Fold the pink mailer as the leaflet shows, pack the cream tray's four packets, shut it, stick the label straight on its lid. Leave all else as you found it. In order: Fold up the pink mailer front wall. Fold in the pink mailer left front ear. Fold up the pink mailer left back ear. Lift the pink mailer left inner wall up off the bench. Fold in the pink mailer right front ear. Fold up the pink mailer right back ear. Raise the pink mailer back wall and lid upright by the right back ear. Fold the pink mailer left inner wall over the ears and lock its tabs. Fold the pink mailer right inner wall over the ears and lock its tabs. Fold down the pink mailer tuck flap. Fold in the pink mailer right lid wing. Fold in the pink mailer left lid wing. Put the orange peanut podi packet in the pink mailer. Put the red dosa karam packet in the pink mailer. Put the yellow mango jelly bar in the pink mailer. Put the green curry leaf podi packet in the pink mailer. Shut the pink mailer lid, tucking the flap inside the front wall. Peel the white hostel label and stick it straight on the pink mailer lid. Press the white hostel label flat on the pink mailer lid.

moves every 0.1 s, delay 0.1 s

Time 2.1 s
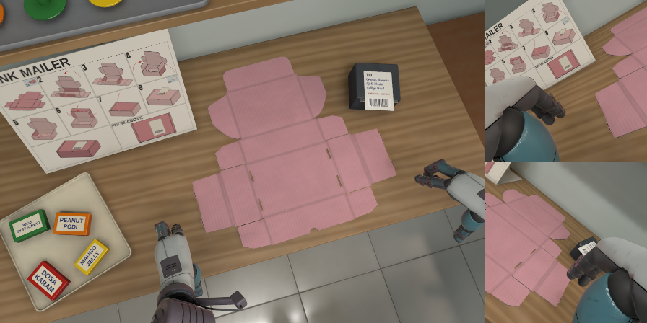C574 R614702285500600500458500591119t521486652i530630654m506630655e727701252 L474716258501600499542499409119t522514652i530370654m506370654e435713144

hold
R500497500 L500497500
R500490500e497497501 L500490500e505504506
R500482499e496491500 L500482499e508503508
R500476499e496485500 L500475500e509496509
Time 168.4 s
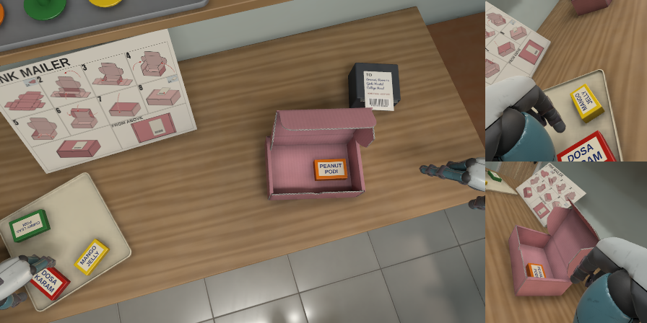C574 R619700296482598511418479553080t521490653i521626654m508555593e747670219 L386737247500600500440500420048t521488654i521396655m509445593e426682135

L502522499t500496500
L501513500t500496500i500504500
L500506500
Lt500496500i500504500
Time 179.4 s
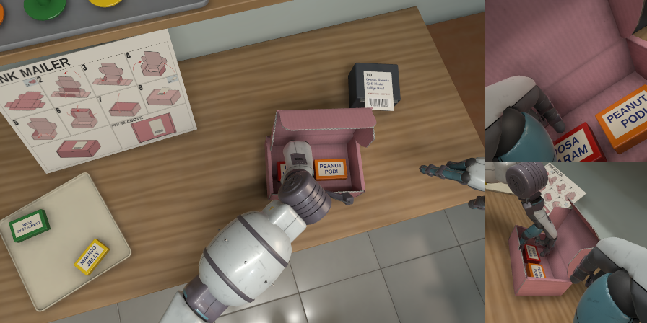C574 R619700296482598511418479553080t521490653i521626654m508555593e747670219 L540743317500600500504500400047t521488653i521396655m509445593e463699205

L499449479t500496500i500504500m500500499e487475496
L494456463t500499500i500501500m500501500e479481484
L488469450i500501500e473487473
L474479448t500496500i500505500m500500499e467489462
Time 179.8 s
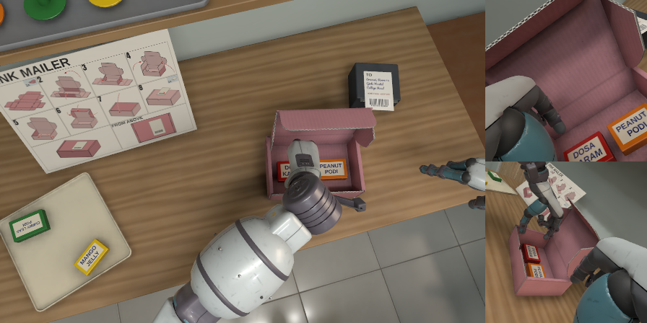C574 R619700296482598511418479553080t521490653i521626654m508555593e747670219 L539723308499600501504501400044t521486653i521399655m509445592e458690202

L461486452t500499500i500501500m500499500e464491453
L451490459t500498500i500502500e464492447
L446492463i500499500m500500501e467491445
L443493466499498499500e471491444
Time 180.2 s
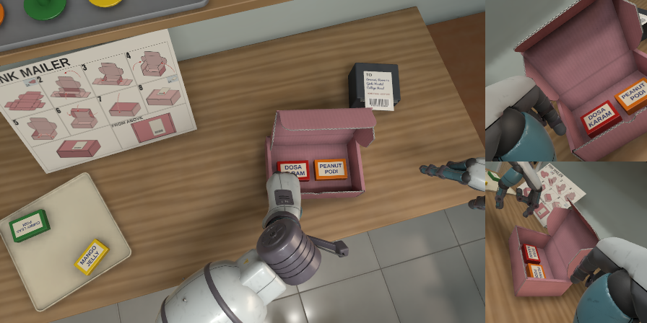C574 R619700296482598511418479553080t521490653i521626654m508555593e747670219 L524716288499600501504501400041t521484653i521401655m509445592e443686183

L442494469499495499500e475490445
L440495474499491500500e479489448
L438497478499488500500e484490453
L437499483499485500500e488490459
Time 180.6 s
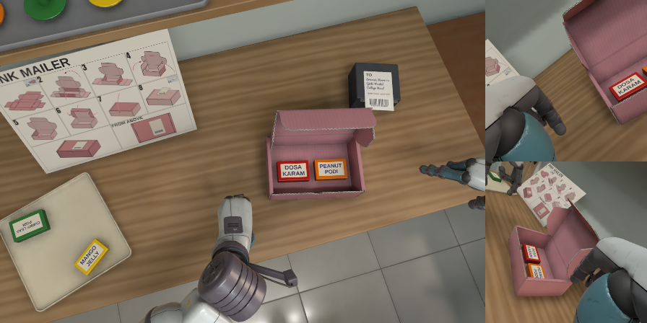C574 R619700296482598511418479553080t521490653i521626654m508555593e747670219 L500713275500600501511501401041t521484653i521401655m509445593e432682160

L437501485499483500500
L436500486500482500500
L436500485500482501500
L436500485500482501500e496491472
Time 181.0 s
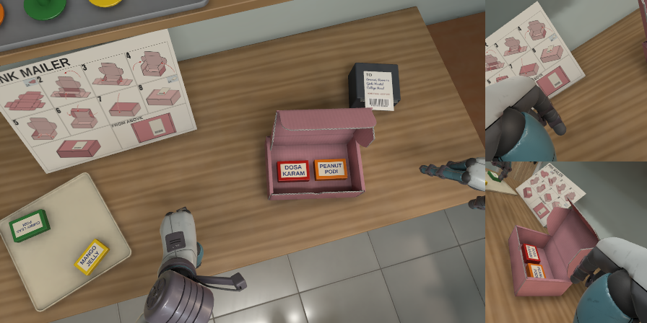C574 R619700296482598511418479553080t521490653i521626654m508555593e747670219 L473713268501600500535500406041t521484653i521401655m509445593e427679143

L437502486499482500500e496491473
L437506486500483500500e498492477
L438511486500483501500
L439516486500483501500
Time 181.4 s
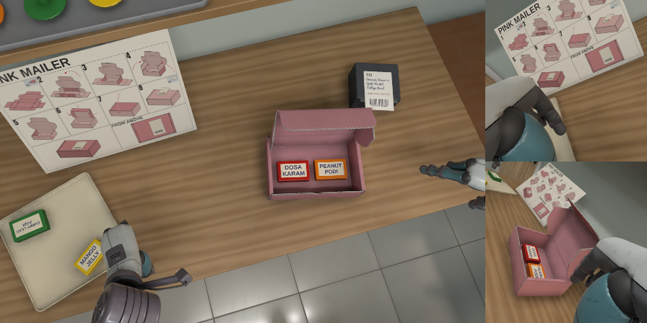C574 R619700296482598511418479553080t521490653i521626654m508555593e747670219 L445714262501600500558499418041t521484653i521401655m509445593e425676131

L440521487500483501500
L441525488500484501500
L446526488500485501500
L467517493500490501500
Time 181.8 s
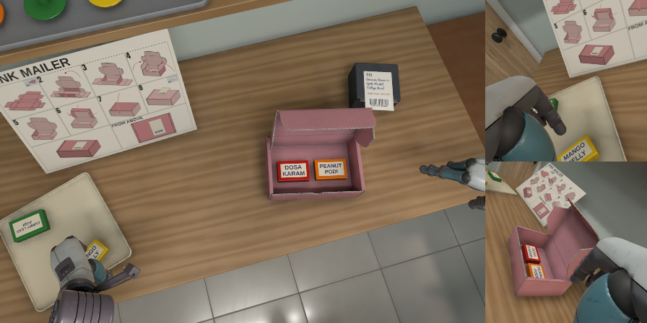C574 R619700296482598511418479553080t521490653i521626654m508555593e747670219 L419722257501600500576499435041t521484653i521401655m509445593e425676124

L489506498
hold
hold
hold
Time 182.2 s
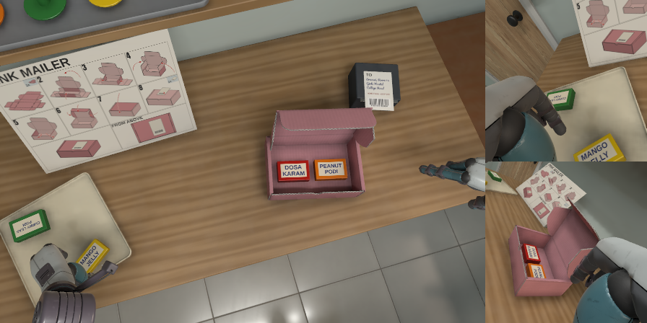C574 R619700296482598511418479553080t521490653i521626654m508555593e747670219 L411726255500600500581500442041t521484653i521401655m509445593e425677123

hold
hold
hold
hold
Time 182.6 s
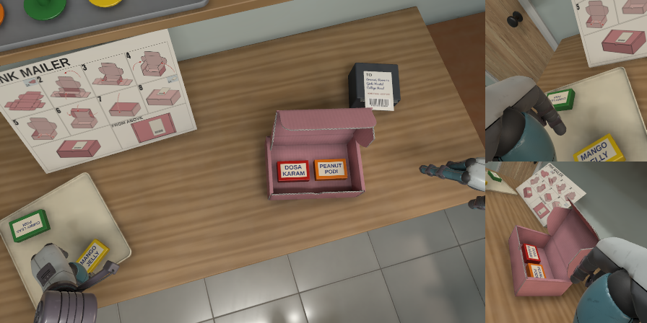C574 R619700296482598511418479553080t521490653i521626654m508555593e747670219 L411726255500600500581500442041t521484653i521401655m509445593e425677123

hold
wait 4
L501520510e500503508
L501539518t500498500i500502500
L501543517t500495500i500505500
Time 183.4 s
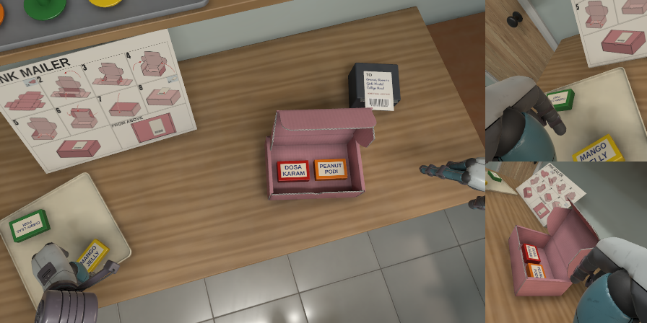C574 R619700296482598511418479553080t521490653i521626654m508555593e746671219 L411729256500600500581500442041t521484653i521401655m509445593e425677124

L500534508
L500522501t500496500i500505500
L500512499t500496500i500505500
Lt500496500i501505500
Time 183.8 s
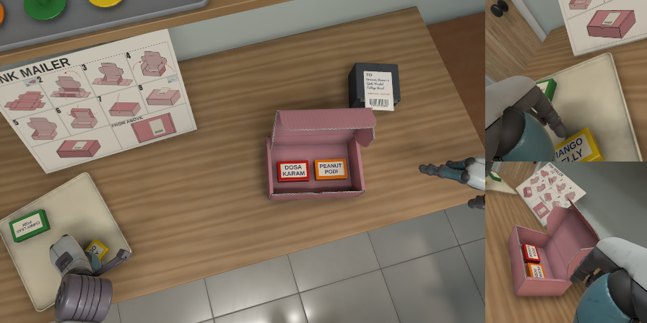C574 R619700296483598511418479553080t521490653i521626654m508555593e747671219 L411744261500600499581500442034t521479653i521406655m509445593e426682129

Lt500496500i500505500
Lt500496500i500505500
L500501500t500496500i500505500
Lt500499500i500501500
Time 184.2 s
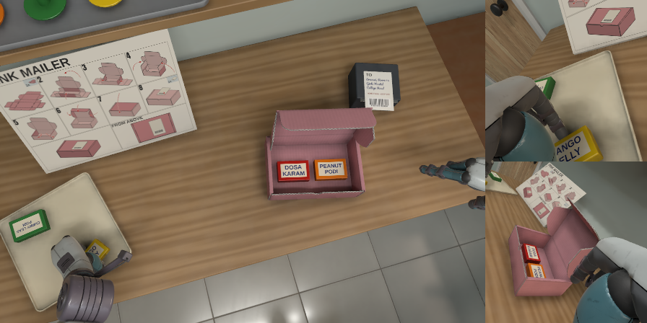C574 R619700296482598511418479553080t521490653i521626654m508555593e747671219 L411745260500600500581500442027t521475653i522411655m509446593e426682129

Lt501496499i501504499m500500499
Lt501492498i501508498m500501496
Lt501490498i501511498
Lm500500496
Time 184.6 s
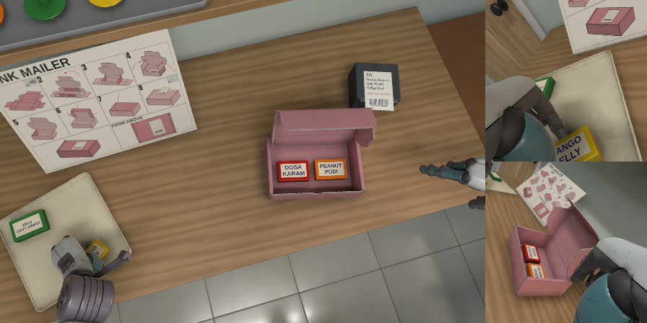C574 R619700296482598511418479553080t521490653i521626654m508555593e747671219 L411745260500600500581500442024t521474653i522413654m509446590e426682129

Lt500490498m500500496
Lm500500496
Lm500500496
hold
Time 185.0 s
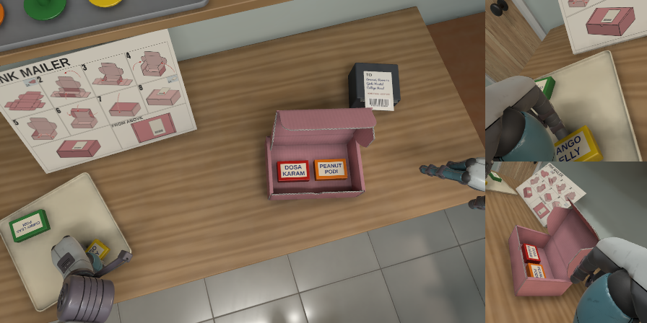C574 R619700296482598511418479553080t521490653i521626654m508555593e747671219 L411745260500600500581500442023t521473653i522413655m509446585e426682129

L499500499t501490499m500500496
hold
Lm500500496
L500500500
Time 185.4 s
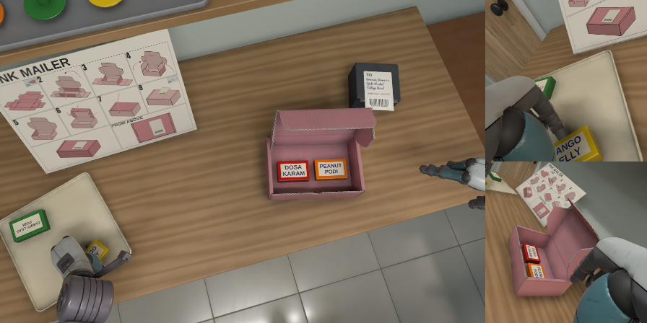C574 R619700296482598511418479553080t521490653i521626654m508555593e747671219 L411745260500600500581500442024t521473653i522413655m509446581e426682129

Lm500499498
hold
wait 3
L500494500
L501485500500501500500
